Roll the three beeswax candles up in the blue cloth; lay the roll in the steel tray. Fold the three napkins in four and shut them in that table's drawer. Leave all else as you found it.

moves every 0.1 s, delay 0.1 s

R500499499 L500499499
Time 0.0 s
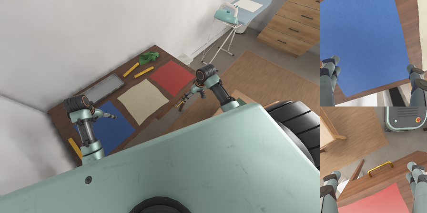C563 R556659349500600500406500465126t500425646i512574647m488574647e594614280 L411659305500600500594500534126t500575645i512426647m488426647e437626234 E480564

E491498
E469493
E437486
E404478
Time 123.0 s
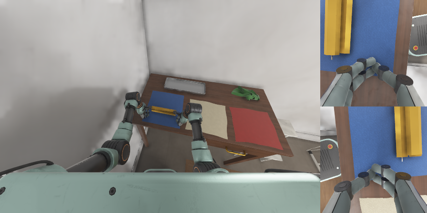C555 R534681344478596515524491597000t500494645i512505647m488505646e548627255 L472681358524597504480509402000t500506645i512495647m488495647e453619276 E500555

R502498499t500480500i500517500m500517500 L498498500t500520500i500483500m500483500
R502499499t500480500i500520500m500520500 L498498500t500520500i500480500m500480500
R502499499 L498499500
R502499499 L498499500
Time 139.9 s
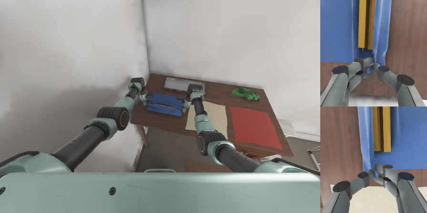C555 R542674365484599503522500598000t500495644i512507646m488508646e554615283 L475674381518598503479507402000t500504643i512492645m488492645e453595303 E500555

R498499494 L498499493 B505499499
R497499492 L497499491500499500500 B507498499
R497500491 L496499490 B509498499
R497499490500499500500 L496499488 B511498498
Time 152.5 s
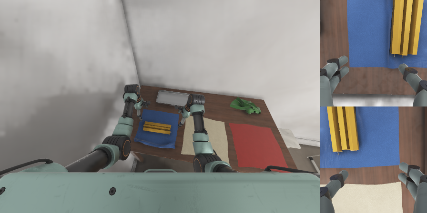C555 R535670344478597505519500598100t500441646i512557647m488558647e549625263 L468670358514599498481500402099t500559646i512442647m488442646e454616280 E500555

R499501500t500497500i500504500m500504500 L500501500t500503500i500497500m500497500
R498503502499499500500t500488500i500513500m500512500 L500503500499500500500t500512500i500488500m500488500
R497504502498499500500t500490501i500513500m500513500 L499504500498500501500t500509501i500487500m500487500
R496504501498499499500t500491500 L499504499t500508500
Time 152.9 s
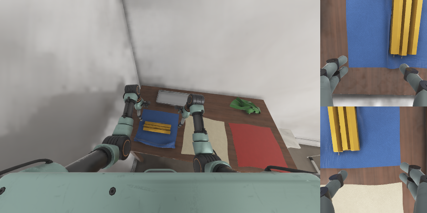C555 R534671345478598503519501598120t500431646i512568647m488568647e548624264 L467671358514599496481499402119t500568646i512432647m488432647e454616281 E500555

R496504501 L499505499499500501500t500504500i500497500
R497504501498499500500t500498499 L498505498498499501500
R497506501498499500500 L498505499498499501500
R497506502498499499500 L499505500498500501500
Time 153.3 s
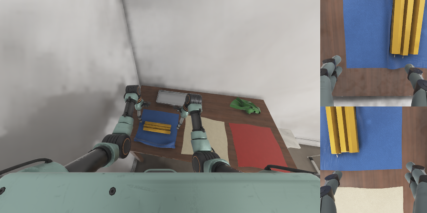C555 R533674346479598500517504598126t500428646i512571647m488571647e548623267 L467674358512599494482496402126t500572646i512429647m488429646e453615282 E500555

R496505502498499499500 L500505499498500501500
R496505501498499500500 L499505499
R496504500 L499505499499500500500
R496503501499499500500 L499504499498500501500
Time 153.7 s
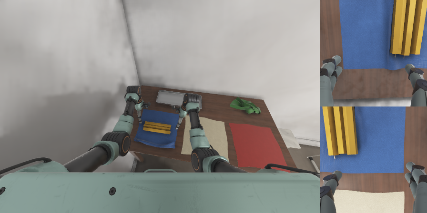C555 R531677347479598497516507598126t500428645i512571647m488571647e547622269 L466677358512599491482493402126t500572646i512429647m488429646e453614284 E500555

R497503501 L500503499
R498503501499500499500 L500503499
hold
R499499499500500500500
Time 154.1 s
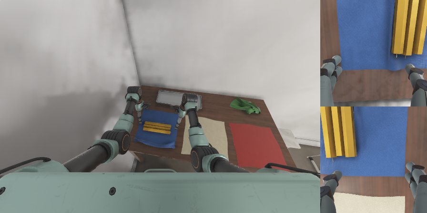C555 R530678347480598495515508598126t500428645i512571647m488571647e546621270 L466678358511599490482492402126t500572646i512429647m488429646e453613285 E500555

hold
hold
R500501499 L500500499
R500503499 L500502499
R501503499 L500503499
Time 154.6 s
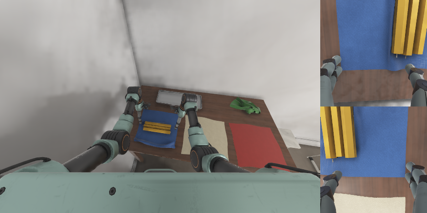C555 R530679347480598495515508598126t500428645i512571647m488571647e546621270 L466679358511599490482492402126t500572646i512429647m488429646e453613285 E500555

R501503499 L500503499
R500504499 L500503499
R500503499 L500503499
R500502499 L500503499
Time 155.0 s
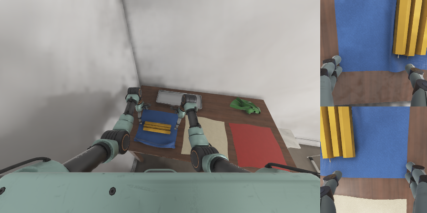C555 R530681347480598495515508598126t500428645i512571647m488571647e546621270 L466681358511599490482492402126t500572646i512429647m488429646e453613285 E500555

R500502499 L500502499
L500501499
R500500499
hold
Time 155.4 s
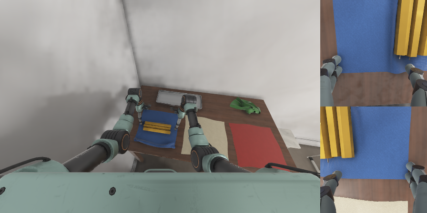C555 R530682347480598495515508598126t500428645i512571647m488571647e547622270 L466682358511599490482492402126t500572646i512429647m488429646e452613285 E500555

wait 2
R500500499 L500500498
L500501498
R499501499 L501501499
R499501499 L501501499
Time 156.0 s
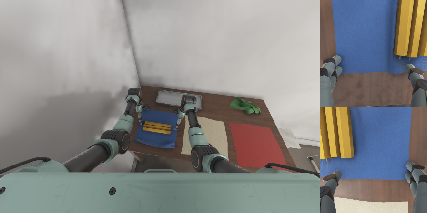C555 R530682347480598495515508598126t500428645i512571647m488571647e547622270 L466683358511599490482492402126t500572646i512429647m488429646e453613285 E500555

R499501499 L500501498
L500502498499500500500
R500501499m500499500
Lm500501501
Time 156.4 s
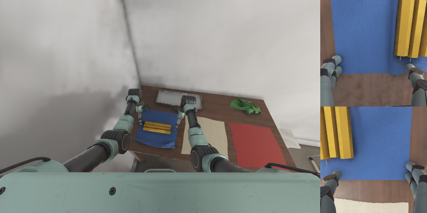C554 R530683348480598496516507599126t500428645i512571647m488572647e546622271 L467683359511599490482492402126t500572646i512429647m488428646e453613286 E500555

Lm500502501
hold
Rm500498500
R499501497 L500501497
R499501495 L499501495
R499500494 L499501494m500502501
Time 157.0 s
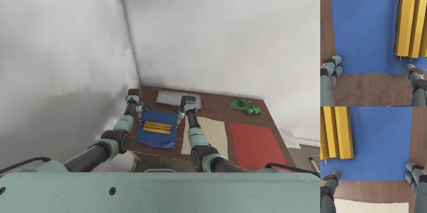C555 R530683347480598496515507599126t500428645i512571647m488573646e546622270 L466683358511599490482492402126t500572646i512429647m488428646e453613285 E500555

R499501494 L499501493
R499501494m500497502 L499501493m500505502
R499500494m500496502 L499501493
R499501494m500495502 L499501493m500506502
